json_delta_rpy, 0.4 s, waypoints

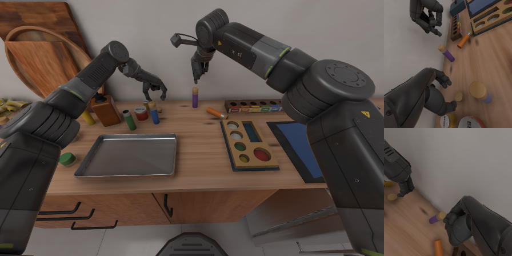R 690 -19 161, -1 0 -100, 98 21 -1, 0, tips 21 44 80, 17 48 125, 6 44 74, -10 40 66, -22 39 60. L 676 170 82, 0 0 -100, -47 88 1, 41, tips 15 -19 124, 24 -75 125, 6 -75 125, -10 -41 66, -22 -39 59. Base. Head 0 37. Camera 147 1 412, 71 0 -71, 0 -100 0

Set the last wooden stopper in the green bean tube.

{"right": {"position": {"x": 0.0, "y": 0.0, "z": 0.1}, "thumb": {"thumb_x": 0.0, "thumb_y": 0.1, "thumb_z": 0.1}, "index": {"index_x": -0.3, "index_y": -0.3, "index_z": 0.1}, "middle": {"middle_x": 0.2, "middle_y": -0.5, "middle_z": 0.4}, "ring": {"ring_x": -0.5, "ring_y": -0.2, "ring_z": 0.5}, "little": {"little_x": 0.0, "little_y": 0.0, "little_z": -0.1}}, "left": {"position": {"x": -0.1, "y": -0.3, "z": -58.5}, "grip": 0.42, "index": {"index_x": 0.0, "index_y": -0.1, "index_z": 0.0}, "middle": {"middle_x": 0.0, "middle_y": 0.7, "middle_z": 0.5}, "ring": {"ring_x": -0.1, "ring_y": -0.2, "ring_z": -0.1}, "little": {"little_x": 0.3, "little_y": 0.0, "little_z": 0.0}}, "base": {"forward": 0.0, "left": -0.1, "turn_left": 0.0}}
